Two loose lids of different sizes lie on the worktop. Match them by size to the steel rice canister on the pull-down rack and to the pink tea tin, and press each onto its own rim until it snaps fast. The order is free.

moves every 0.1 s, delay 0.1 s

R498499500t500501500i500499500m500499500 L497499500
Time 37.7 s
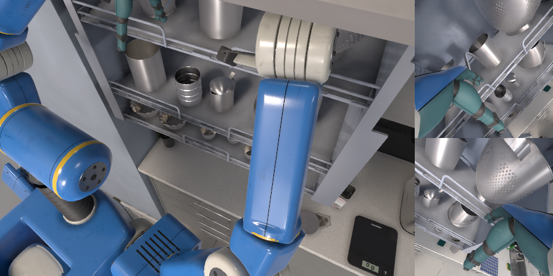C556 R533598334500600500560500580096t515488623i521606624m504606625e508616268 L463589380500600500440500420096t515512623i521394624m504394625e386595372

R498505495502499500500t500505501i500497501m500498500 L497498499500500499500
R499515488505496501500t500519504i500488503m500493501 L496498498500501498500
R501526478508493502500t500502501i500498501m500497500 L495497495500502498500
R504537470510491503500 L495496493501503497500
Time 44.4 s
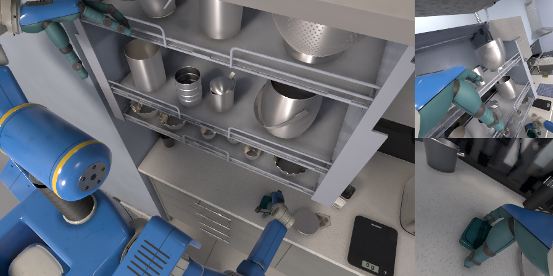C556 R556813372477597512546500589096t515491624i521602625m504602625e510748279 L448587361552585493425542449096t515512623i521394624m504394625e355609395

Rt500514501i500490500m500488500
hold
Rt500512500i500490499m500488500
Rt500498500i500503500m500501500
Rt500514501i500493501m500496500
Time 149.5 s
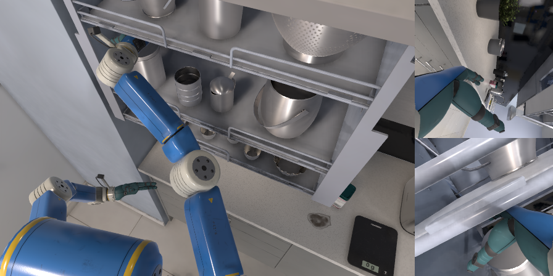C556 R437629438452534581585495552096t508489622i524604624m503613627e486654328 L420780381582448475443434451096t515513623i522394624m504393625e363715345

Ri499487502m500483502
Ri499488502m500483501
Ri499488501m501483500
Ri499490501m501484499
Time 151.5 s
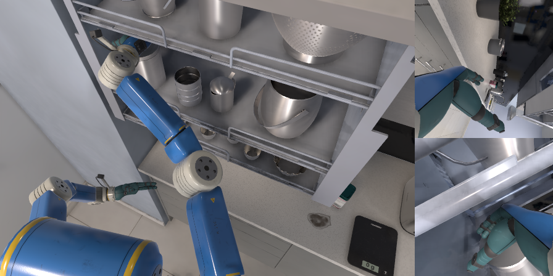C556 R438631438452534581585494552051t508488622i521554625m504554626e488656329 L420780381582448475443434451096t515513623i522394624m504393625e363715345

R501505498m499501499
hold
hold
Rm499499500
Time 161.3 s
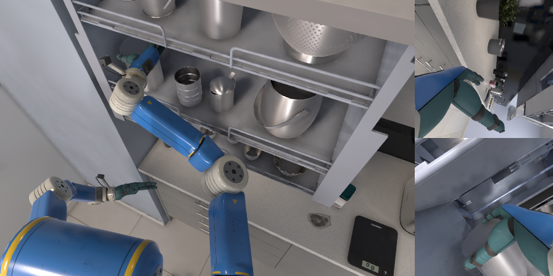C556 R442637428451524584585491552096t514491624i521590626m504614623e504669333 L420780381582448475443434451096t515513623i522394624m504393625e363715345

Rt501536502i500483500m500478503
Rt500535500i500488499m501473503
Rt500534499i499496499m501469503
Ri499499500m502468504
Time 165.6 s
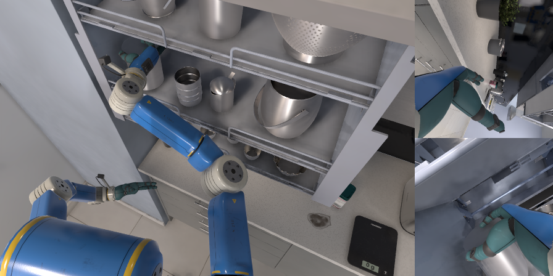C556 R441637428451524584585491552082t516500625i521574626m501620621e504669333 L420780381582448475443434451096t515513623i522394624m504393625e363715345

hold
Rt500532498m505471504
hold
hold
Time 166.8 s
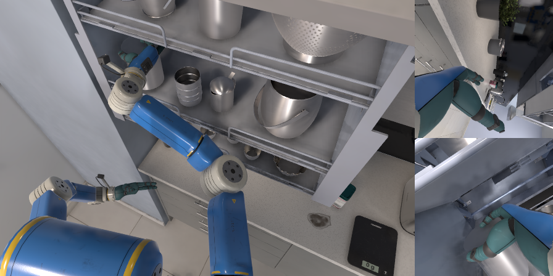C556 R441636428451524584585491552082t515500625i521574626m502620621e504668333 L420780381582448475443434451096t515513623i522394624m504393625e363715345

R501499497
R501500497
hold
hold
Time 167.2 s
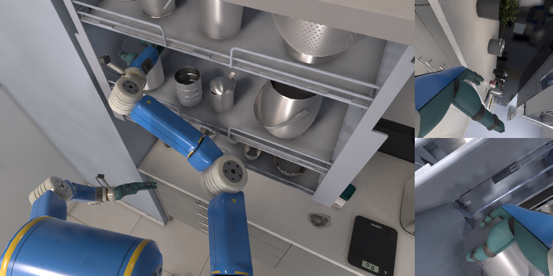C556 R441637428451524584585491552082t515500625i521574626m502620621e504669333 L420780381582448475443434451096t515513623i522394624m504393625e363715345

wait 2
Rt498495500i500512500m500509497
Rt497493500i500512501m500515493
Ri500516500m501515492
Rt498489496i501516498m500515491
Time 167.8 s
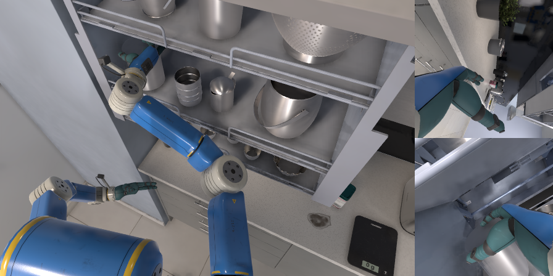C556 R441636428451524584585491552096t513495625i521585627m502630618e504669333 L420780381582448475443434451096t515513623i522394624m504393625e363715345

Rt499494498i501516497m501507497
Rt500496499i501516496m501502500
Ri501516495m501500501
Ri501515494m501500501
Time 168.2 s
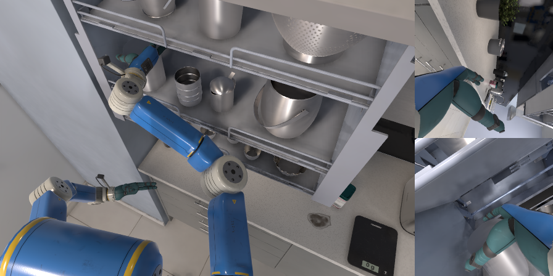C556 R441637428451524584585491552096t512488623i522604623m503639613e504669333 L420780381582448475443434451096t515513623i522394624m504393625e363715345

Ri501515493
Ri501511495
Ri500507497
Ri500505497
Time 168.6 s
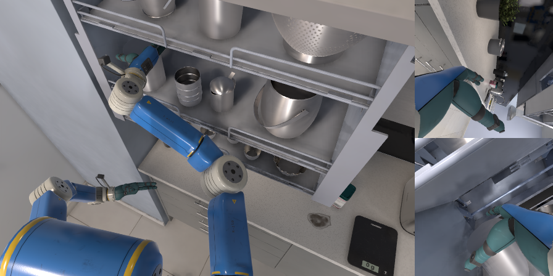C556 R441637428451524584585491552096t513488623i523623616m504640613e504669333 L420780381582448475443434451096t515513623i522394624m504393625e363715345

Ri500504498
hold
R501499498
R502500499
hold
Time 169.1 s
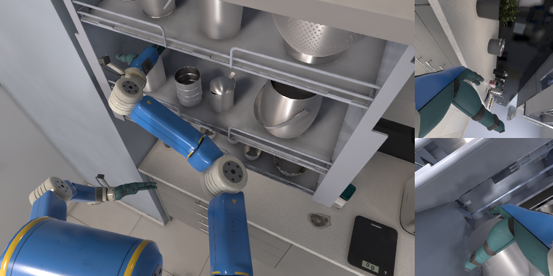C556 R441637428451524584585491552096t513488623i523627613m504640613e504669333 L420780381582448475443434451096t515513623i522394624m504393625e363715345

hold
hold
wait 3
R504498492
R508497485
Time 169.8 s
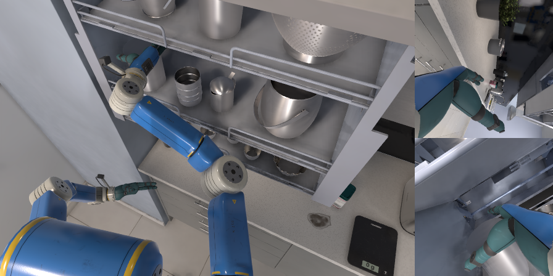C556 R442637428451524584585491552096t513488623i523627613m504640613e504669333 L420780381582448475443434451096t515513623i522394624m504393625e363715345

R512497478e516502500
R515496470
R514495459
R512495450
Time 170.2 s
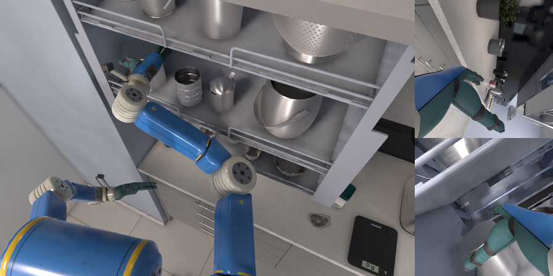C556 R446636418451524584585491552096t513488623i523627613m504640613e513672333 L420780381582448475443434451096t515513623i522394624m504393625e363715345

R508495445e516504498
R505496446e512499498
R503496453
R502497461
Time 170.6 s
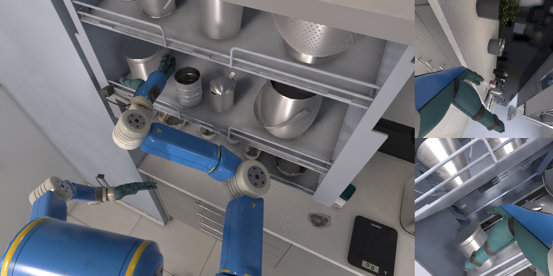C556 R450635396451524584585491552096t513488623i523627613m504640613e519673332 L420780381582449475443434451096t515513623i522394624m504393625e363715345

R501497472
R501498481
R501498489
hold
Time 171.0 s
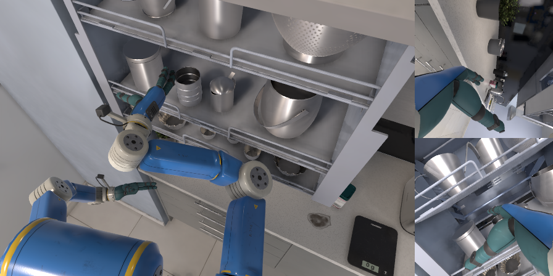C556 R450635385451524584585491552096t513488623i523627613m504640613e519673332 L420780381582448475443434451096t515513623i522394624m504393625e363715345

hold
hold
hold
hold
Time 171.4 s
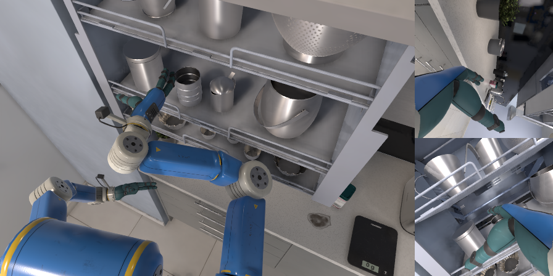C556 R450635385451524584585491552096t513488623i523627613m504640613e519673332 L420780381582448475443434451096t515513623i522394624m504393625e363715345

hold
hold
hold
hold
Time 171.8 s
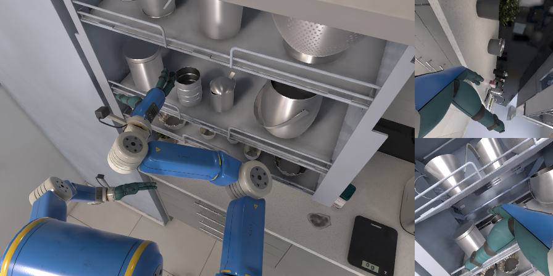C556 R450635385451524584585491552096t513488623i523627613m504640613e519673332 L420780381582448475443434451096t515513623i522394624m504393625e363715345

hold
hold
hold
hold
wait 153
done
